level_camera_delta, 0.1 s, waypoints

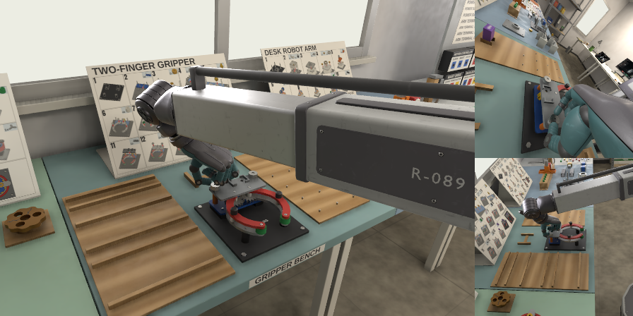R -31 445 679, 0 100 1, 100 0 -2, 0, tips 15 33 104, 18 63 104, 7 33 70, -7 29 63, -17 31 57. Base. Camera 510, 2 48 88, 100 -5 0

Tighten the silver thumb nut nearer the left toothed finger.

R500498498500488500501t500502499i501499499m500500501r500500499l501500501 B500500500
